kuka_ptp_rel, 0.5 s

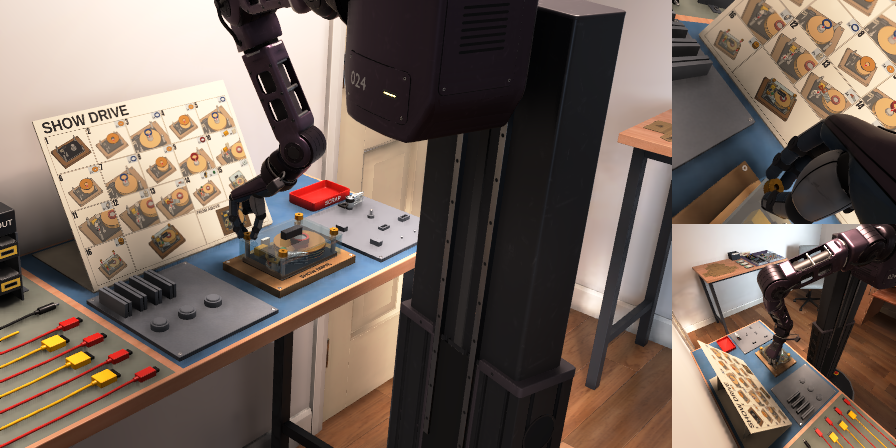R joints -21 80 -85 102 144 64 2, 29 -468 75, 0 0 -100, 51 -86 0, 9, tips 12 27 105, 20 48 105, 5 49 106, -9 35 48, -18 35 44. Torso joints 915. Base. Camera 719 800 754, -52 -75 -41, -83 55 6

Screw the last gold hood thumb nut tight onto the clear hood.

PTP_REL {A1 -1.57, A2 -0.25, A3 -2.43, A4 -6.27, A5 -18.61, A6 -1.26, A7 -2.70}
GRIP(22.3)
SET_thumb({thumb_x -0.7, thumb_y -16.1, thumb_z 2.3})
SET_index({index_x 1.0, index_y 13.6, index_z 1.0})
SET_middle({middle_x -0.4, middle_y 11.1, middle_z 1.7})
SET_ring({ring_x 0.3, ring_y 0.6, ring_z 1.5})
SET_little({little_x -0.3, little_y 0.0, little_z 1.1})
